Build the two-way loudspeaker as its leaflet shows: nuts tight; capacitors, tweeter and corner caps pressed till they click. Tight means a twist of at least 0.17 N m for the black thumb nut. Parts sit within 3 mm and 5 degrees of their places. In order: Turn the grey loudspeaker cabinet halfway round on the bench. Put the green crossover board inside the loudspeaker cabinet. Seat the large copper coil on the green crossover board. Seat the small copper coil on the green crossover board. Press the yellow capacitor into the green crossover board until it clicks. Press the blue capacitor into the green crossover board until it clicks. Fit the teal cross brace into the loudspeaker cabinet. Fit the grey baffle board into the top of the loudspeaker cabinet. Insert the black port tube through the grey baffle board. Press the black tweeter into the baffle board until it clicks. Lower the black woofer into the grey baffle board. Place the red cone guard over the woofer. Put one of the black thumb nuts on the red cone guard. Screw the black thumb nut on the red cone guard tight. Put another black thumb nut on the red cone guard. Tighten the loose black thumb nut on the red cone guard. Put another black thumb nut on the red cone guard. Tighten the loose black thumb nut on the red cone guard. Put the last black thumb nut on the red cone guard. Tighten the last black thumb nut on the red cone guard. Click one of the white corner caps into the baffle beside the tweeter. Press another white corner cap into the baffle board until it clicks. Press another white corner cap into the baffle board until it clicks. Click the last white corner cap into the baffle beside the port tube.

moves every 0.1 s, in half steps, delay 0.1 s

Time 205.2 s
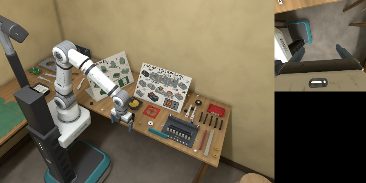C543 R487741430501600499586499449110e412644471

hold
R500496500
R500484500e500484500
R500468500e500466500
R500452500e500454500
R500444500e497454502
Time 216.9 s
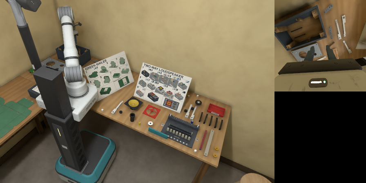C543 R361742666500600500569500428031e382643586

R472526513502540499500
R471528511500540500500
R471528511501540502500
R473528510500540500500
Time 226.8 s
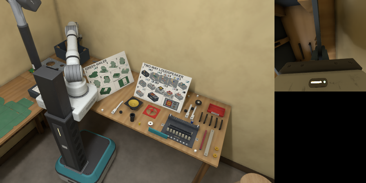C543 R358776701499600505549496587010e379689612

R498542494492498506500
R500530493
R500512493
hold
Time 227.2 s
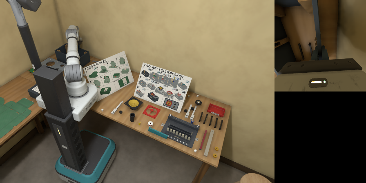C543 R358784701499600503548498588010e379697613

hold
hold
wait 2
R500502493496496495520
hold
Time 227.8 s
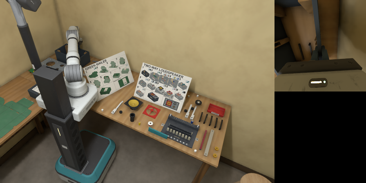C543 R358785701498600502548499588010e378698613

R500504493496498498500
hold
hold
hold
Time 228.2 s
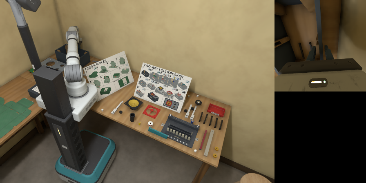C543 R358785701500600501546500589030e378700614

R500496500
R500486500
R500478500
R500470497
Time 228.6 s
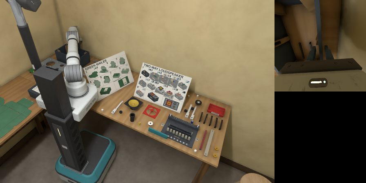C543 R358784701500600500546500589030e378698613

R502464499
R500456500
R495448496
R486438491
